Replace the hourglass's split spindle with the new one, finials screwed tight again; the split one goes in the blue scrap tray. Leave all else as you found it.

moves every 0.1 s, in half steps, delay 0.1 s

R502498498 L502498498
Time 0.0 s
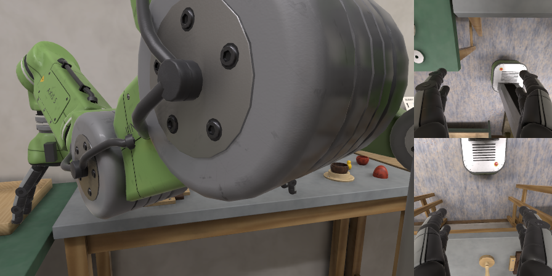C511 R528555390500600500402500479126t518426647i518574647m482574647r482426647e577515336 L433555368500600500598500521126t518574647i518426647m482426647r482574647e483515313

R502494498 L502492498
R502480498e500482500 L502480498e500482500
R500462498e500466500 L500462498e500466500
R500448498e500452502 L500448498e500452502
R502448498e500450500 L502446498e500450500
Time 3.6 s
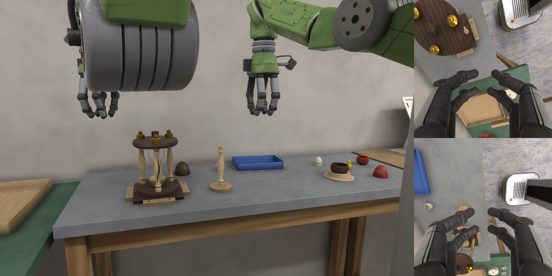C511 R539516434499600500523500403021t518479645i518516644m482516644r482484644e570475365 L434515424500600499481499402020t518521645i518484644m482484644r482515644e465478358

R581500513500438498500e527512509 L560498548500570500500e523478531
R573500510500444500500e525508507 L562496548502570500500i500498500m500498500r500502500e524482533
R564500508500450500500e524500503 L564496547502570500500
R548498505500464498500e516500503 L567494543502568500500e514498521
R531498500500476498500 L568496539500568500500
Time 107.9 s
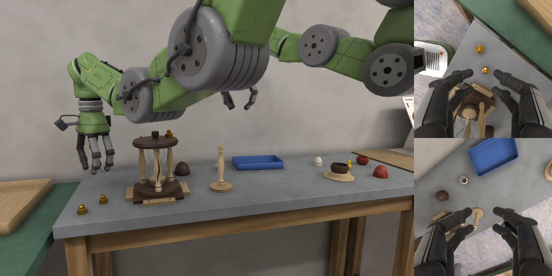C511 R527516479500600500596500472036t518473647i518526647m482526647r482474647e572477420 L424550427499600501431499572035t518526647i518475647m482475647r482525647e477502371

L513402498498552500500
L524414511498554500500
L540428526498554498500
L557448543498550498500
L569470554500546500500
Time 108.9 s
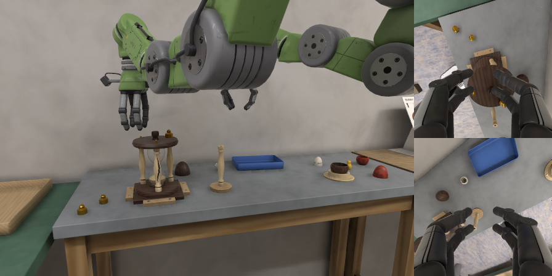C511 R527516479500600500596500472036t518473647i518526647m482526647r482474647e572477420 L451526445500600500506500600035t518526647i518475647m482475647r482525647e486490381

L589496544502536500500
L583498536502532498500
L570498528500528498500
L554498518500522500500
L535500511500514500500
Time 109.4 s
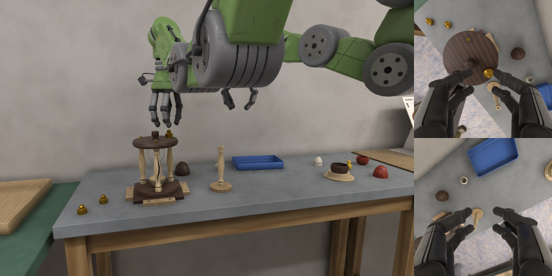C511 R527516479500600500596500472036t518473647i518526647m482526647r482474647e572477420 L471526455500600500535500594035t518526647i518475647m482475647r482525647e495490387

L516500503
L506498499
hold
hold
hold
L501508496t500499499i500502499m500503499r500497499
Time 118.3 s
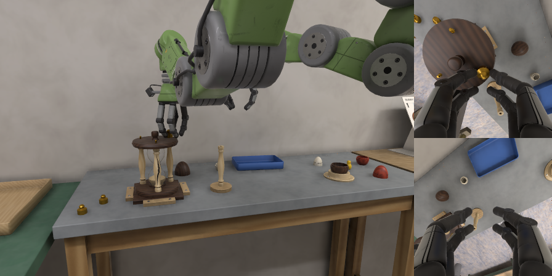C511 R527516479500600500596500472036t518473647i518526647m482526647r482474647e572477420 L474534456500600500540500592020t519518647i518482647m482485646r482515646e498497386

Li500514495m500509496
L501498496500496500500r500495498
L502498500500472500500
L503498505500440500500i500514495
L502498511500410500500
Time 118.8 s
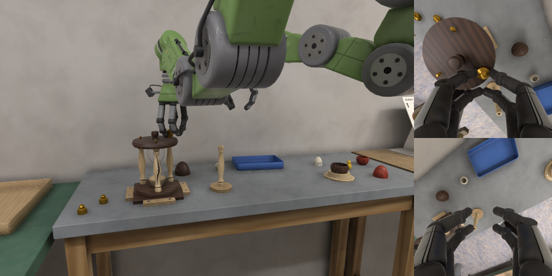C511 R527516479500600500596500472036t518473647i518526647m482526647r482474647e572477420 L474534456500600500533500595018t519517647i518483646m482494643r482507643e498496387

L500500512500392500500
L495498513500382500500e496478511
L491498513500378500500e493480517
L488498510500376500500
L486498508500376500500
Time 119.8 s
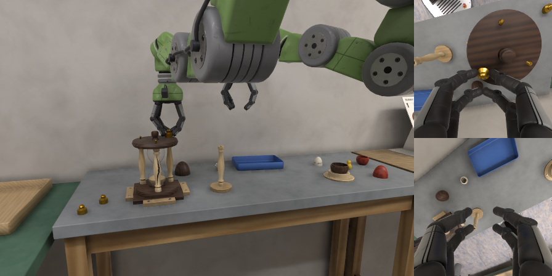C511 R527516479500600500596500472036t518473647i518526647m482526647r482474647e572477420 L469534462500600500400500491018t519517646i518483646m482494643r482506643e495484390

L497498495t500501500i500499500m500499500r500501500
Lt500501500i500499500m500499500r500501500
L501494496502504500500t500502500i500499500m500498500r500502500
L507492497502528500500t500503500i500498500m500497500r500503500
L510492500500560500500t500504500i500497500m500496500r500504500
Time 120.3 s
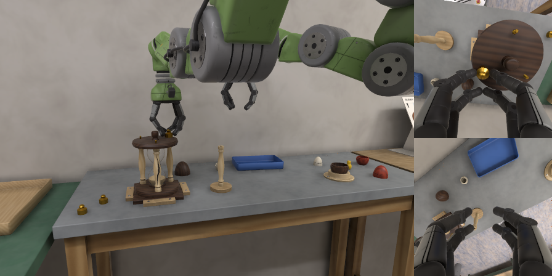C511 R527516479500600500596500472036t518473647i518526647m482526647r482474647e572477420 L468534462500600500405500468022t519519647i518481647m482492643r482508643e495483390

L515494499500590500500t500502499m500496500r500504500
L517496495500608500500t500501500i500499500m500492502r500508502
L518500491500618500500m500491503r500509503
Re497500504 L518500489500622500500m500492503r500508503e506530499
L515498485500624500500m500495502r500505502e505530495
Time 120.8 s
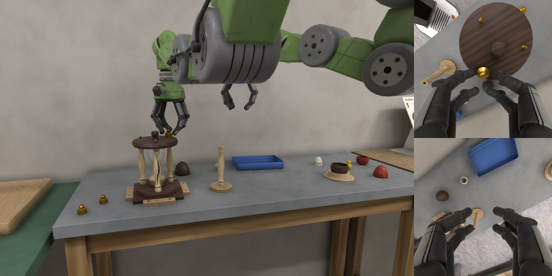C511 R527516479500600500596500472036t518473647i518526647m482526647r482474647e572477420 L472533462500600500411500545027t519522646i518478647m482484645r482516644e497486390

Re497500504 L512498480500624500500m500497501r500503501e503530494
L508500479500620500500
L504502480500616500500t500497500i500504500m500502500r500498500
L500506480500606500500t500495500i500506500m500505500r500496500
L497504483500588500500t500495500
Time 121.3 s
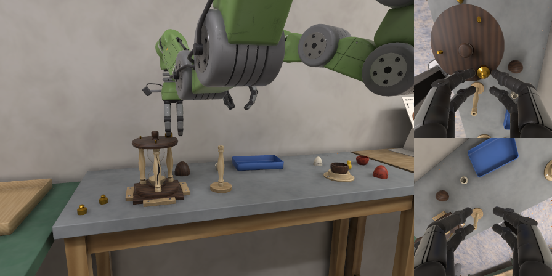C511 R527516479500600500596500472036t518473647i518526647m482526647r482474647e572477420 L474534458500600500498500600026t519521647i518479647m482479646r482521646e498494388

L498502489500552500500t500498500i500506500m500505500r500496500
L501502494500520500500t500500499i500501499m500505500r500496500
Lr500496500
L502500498500496500500t500495498i500507497m500504498r500496498
L504498503500470500500t500490498i500513496m500508497r500492497
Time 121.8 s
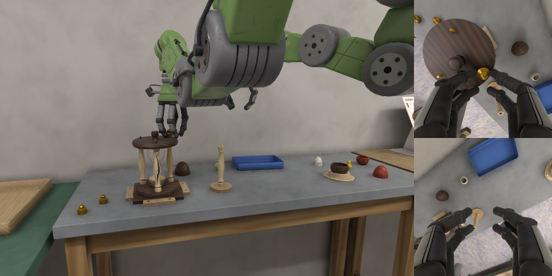C511 R527516479500600500596500472036t518473647i518526647m482526647r482474647e572477420 L474534456500600500539500592021t519519646i518482647m482486646r482515646e498497387

L503498507500442500500t500488497i500517495m500511495r500489495
L502498511500412500500i500517494
L500498512500392500500
L497498514500382500500
L493498513500378500500t500489496
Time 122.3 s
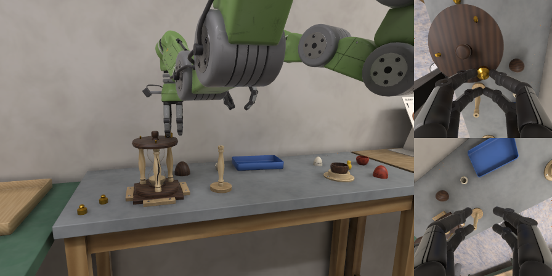C511 R527516479500600500596500472036t518473647i518526647m482526647r482474647e572477420 L474534459500600500483500598018t519517647i518483647m482494643r482507643e498493388

L488498512500376500500e492476511
L486498510502376500500e490482512
L485498505502378500500
L484498501500384500500
L484498497500394500500
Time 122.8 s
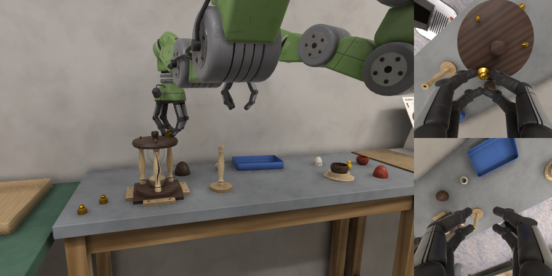C511 R527516479500600500596500472036t518473647i518526647m482526647r482474647e572476420 L471534462500600500404500529018t518517647i518483647m482494643r482507643e496487390

L487498495500412500500t500492497i500513496m500503499r500497499
L491500494500446500500t500497499i500504499m500501500r500499500
L497498495t500501500i500499500m500499500r500501500
Lt500502500m500499500r500501500
L500494498502506500500t500502500i500499500m500498500r500502500
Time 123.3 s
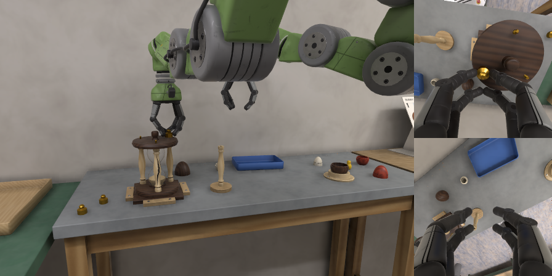C511 R527516479500600500596500472036t518473647i518526647m482526647r482474647e572476420 L468534462500600500405500467020t518518647i518482647m482494644r482508643e495483390

L504492499502530500500t500502500i500498500m500497500r500503500
L511492498500558500500t500504500i500496500m500493501r500507501
L515496497500588500500t500502500i500497499m500490502r500509502
L517496495500608500500i500498499m500490502r500509502
L520498492500618500500i500500499m500492502r500507502
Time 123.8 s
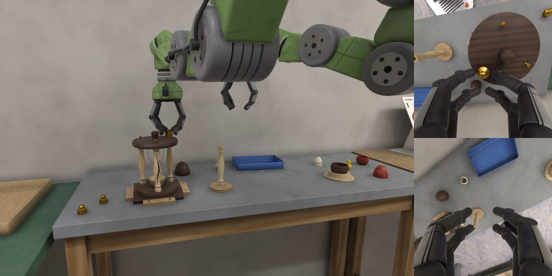C511 R527516479500600500596500472036t518473647i518526647m482526647r482474647e572476420 L470533462500600500400500505028t518522647i518478647m482487644r482514644e496484390

L518498489500622500500
L515500485500624500500m500497501r500503501e505530495
Re497502506 L512500482502624500500e503534494
L508500479500620500500
L504500480500616500500t500497499i500502500m500502500r500498500
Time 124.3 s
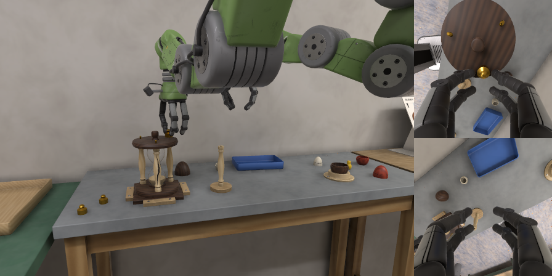C511 R527516479500600500596500472036t518473647i518526647m482526647r482474647e572477420 L474533460500600500458500591028t518522647i518478646m482479646r482521646e498492389

L500504480500606500500t500494499i500508500m500504500r500496500
L497504483500588500500t500495500i500509500
L498504489500552500500t500499500i500505500m500504500r500496500
L501502494500520500500t500501500i500499500m500504500r500496500
Lm500504500r500496500
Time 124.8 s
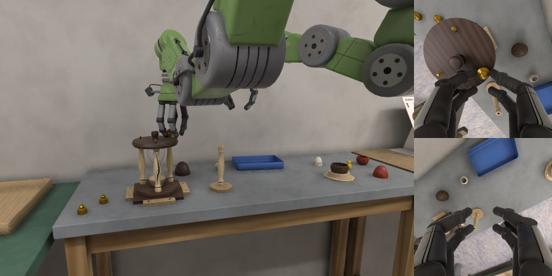C511 R527516479500600500596500472036t518473647i518526647m482526647r482474647e572477420 L474534456500600501538500593020t518519647i518483647m482483646r482517646e498497387

Lt500497500i500504499m500502500r500499500
Lt500493498i500510497m500506498r500495498
Lt500490497i500515495m500510496r500490496
L500500498500496500500t500490496i500516494m500511495r500489495
L502498500500472500500t500489496i500517494m500509496r500491496
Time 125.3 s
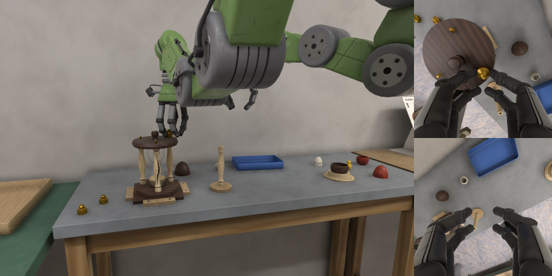C511 R527516479500600500596500472036t518473647i518526647m482526647r482474647e572477420 L474534456500600500539500592018t518518647i518483647m482492644r482509644e498497386

L503498505500442500500m500505498r500495498
L502498511500410500500i500516494
L499498514500392500500
L495498515500382500500
L493498515500378500500
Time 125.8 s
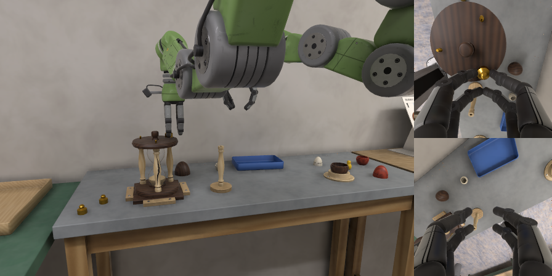C511 R527516479500600500596500472036t518473647i518526647m482526647r482474647e572477420 L474534459500600500472500596018t518517646i518484647m482494643r482507643e498493388

L488498512500376500500
L484498509502376500500
L483498505502378500500
L484498501500384500500
L484498497500394500500
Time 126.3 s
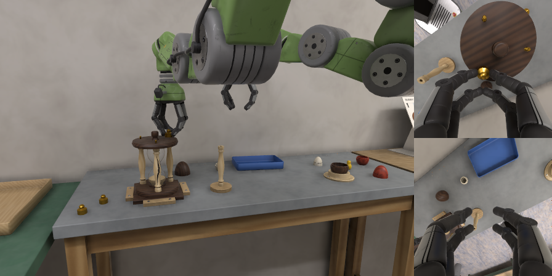C511 R527516479500600500596500472036t518473647i518526647m482526647r482474647e572477420 L471534462500600500402500519018t518517646i518484647m482494643r482507643e496485390

L487498495500412500500t500492498i500512496m500503499r500497499
L493498495500446500500t500497499i500504499m500501500r500499500
L497498495t500501500i500499500m500499500r500501500
L499498496t500501500i500499500m500499500r500501500
L501494496502506500500t500502500i500499500m500498500r500502500
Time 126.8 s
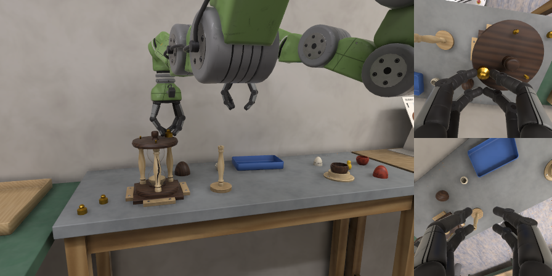C511 R527516479500600500596500472036t518473647i518526647m482526647r482474647e572477420 L468534462500600500405500467021t518518647i518482647m482493644r482508643e495481390

L507492497502530500500t500503500i500498500m500497500r500503500
L511492498500558500500t500504500i500497499m500496500r500504500
L515494499500588500500t500502499i500497499
L517498495500608500500m500492502r500508502
Re498500502 L518500491500618500500i500499500m500491502r500508502e506530501
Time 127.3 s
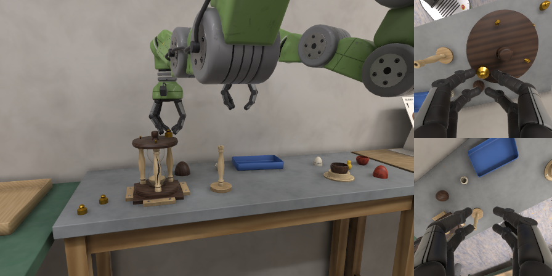C511 R527516479500600500596500472036t518473647i518526647m482526647r482474647e572477420 L470533462500600500401500514027t518522646i518478646m482489644r482512643e496483390

L516498489500622500500t500500501m500491502r500508502
L515498485500624500500t500500501r500505502
L512500480500624500500m500496501r500504501
L508500479502622500500r500502501
L504502480500616500500t500497500i500503500m500501501r500498500
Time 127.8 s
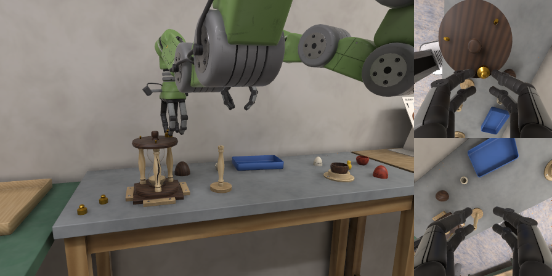C511 R527516479500600500596500472036t518473647i518526647m482526647r482474647e572477420 L474533459500600500468500595028t518522647i518478647m482479646r482521646e498490388

L501502482500604500500t500494499i500505500m500504500r500496500
L499506484500588500500t500494500m500504500r500495500
L498504489500554500500t500495500i500505500m500505500r500496500
L499502494t500501500i500501500m500504500r500496500
Lt500501499m500504500r500496500
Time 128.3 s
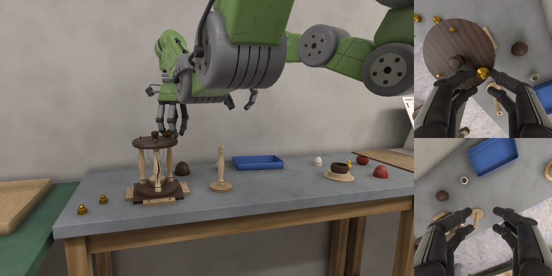C511 R527516479500600500596500472036t518473647i518526647m482526647r482474647e572477420 L474534456500600500539500592021t518518647i518481647m482483646r482516646e498495386

L503500496500496500500t500496498i500504498m500502499r500498499
L502498500500472500500t500490497i500509497m500506497r500494497
L503498505500442500500t500487496i500514495m500511495r500489495
L502498511500410500500t500487496i500515495m500511496
L500498512500390500500m500507497e498480512
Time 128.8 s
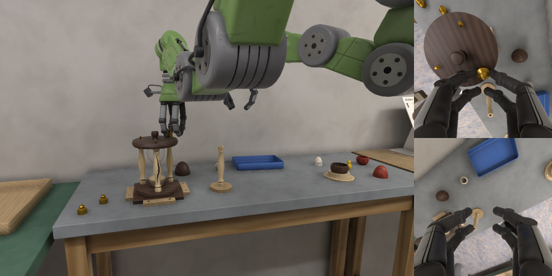C511 R527516479500600500596500472036t518473647i518526647m482526647r482474647e572477420 L474534457500600500513500599018t518517646i518483646m482492643r482507643e498494387

L495498513500380500500e495482515
L491498513500378500500t500489496m500503499e493478513
Re495506505 L488498510500376500500e496484509
L486498508502376500500
L485498503500378500500
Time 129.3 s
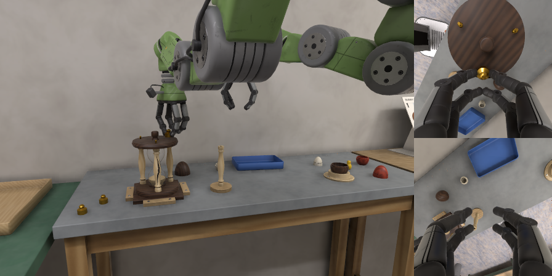C511 R527516479500600500596500472036t518473647i518526647m482526647r482474647e572477420 L472534461500600500419500559018t518517647i518483646m482493643r482506643e497489390

L484498501500382500500
L484498497500394500500
L487498495500412500500t500492497i500511496m500503499r500497499
L493498495500446500500t500497499i500504499m500501500r500499500
Lt500501500i500499500m500499500r500501500
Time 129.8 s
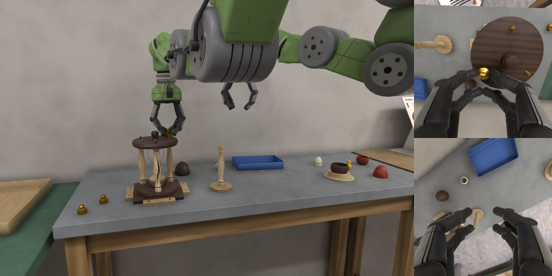C511 R527516479500600500596500472036t518473647i518526647m482526647r482474647e572477420 L469534462500600500404500471018t518517647i518482647m482493643r482506643e495484390

L501496496t500501500i500499500r500501500
L500494498500504500500t500502500i500498500m500498500r500502500
L504492499502528500500t500502500i500498500m500497500r500503500
L511492498502560500500t500504500i500496500m500496500r500504500
L515494497500590500500t500503500m500496500
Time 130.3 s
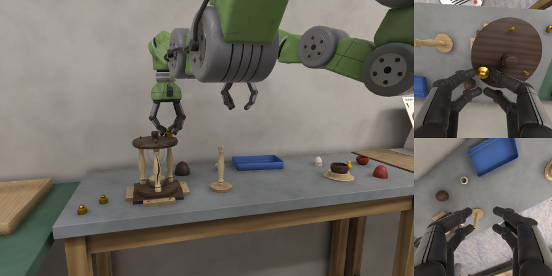C511 R527516479500600500596500472036t518473647i518526647m482526647r482474647e572477420 L469533462500600500402500480024t518520647i518479647m482491643r482509643e495483390

L517498495500608500500i500499500m500493502r500507502
L518498491500618500500m500492503r500508503
L519500487500622500500t501500500m500492503r500508503
L515498485500624500500m500494502r500506502
L512500482500624500500r500504501
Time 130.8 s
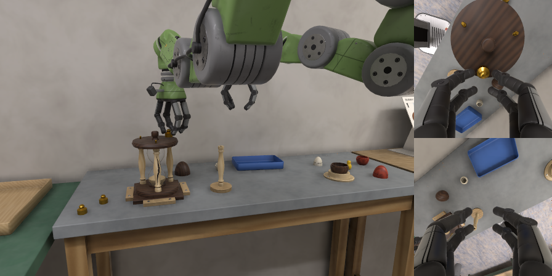C511 R527516479500600500596500472036t518473647i518526647m482526647r482474647e572477420 L473533461500600500430500572028t518522647i518478647m482481646r482518646e497488390

L508500481502620500500
L504502478500616500500t500496500i500504500m500503500r500498500
L500504480500604500500t500494500i500506500m500505500r500495500
L499504484500588500500t500494500
L498504489500554500500t500499500i500506500m500505500r500495500
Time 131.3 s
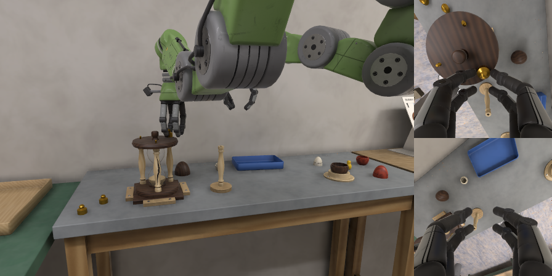C511 R527516479500600500596500472036t518473647i518526647m482526647r482474647e572477420 L474534457500600500524499597022t519519647i518481647m482482647r482518646e498494387

Lt500498499i500502499m500502500r500498500
L501498496500504500500t500494498i500507497m500505498r500495498
L503498496500500500500t500490496i500512495m500509496r500491496
Lt500488496i500515494m500512495r500488495
L500498498
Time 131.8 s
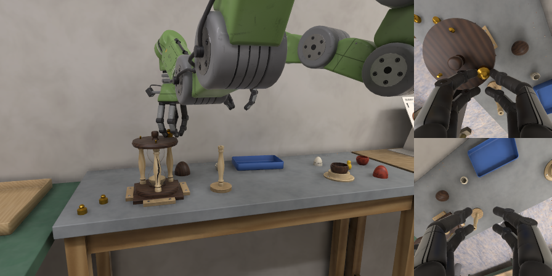C511 R527516479500600500596500472036t518473647i518526647m482526647r482474647e572477420 L474534456500600500540500592018t519518647i518483646m482490644r482510644e498496386

hold
Li500515494
L501498496500494500500
L502498500500470500500
L503498507500442500500
L502498511500412500500
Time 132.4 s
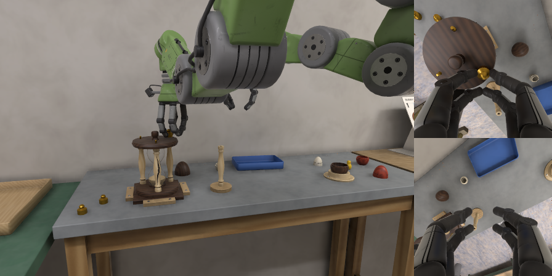C511 R527516479500600500596500472036t518473647i518526647m482526647r482474647e572477420 L474534456500600500532500595018t519517647i518484646m482494643r482506643e498495386

L500498512500392500500
L495498513500382500500e496478511
L491498513500378500500e493480515
L488498510500376500500
L486498508500376500500
